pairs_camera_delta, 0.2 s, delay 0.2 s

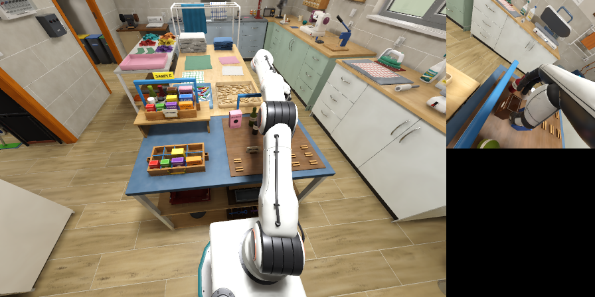R 316 -271 922, 1 65 76, 99 -9 6, 65, tips 21 23 177, 34 110 178, 9 110 178, -14 57 94, -30 55 84. Base. Camera 686, 0 -65 -76

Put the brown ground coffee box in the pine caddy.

position x=-1 y=+18 z=+17 rotation rx=+0.4 ry=+0.7 rz=+0.1 grip=+1 thumb thumb_x=+0 thumb_y=+0 thumb_z=+0 index index_x=+0 index_y=+0 index_z=+0 ring ring_x=+0 ring_y=+0 ring_z=+0 little little_x=+0 little_y=+0 little_z=+0 | base forward=+0 left=+0 turn_left=+0.0
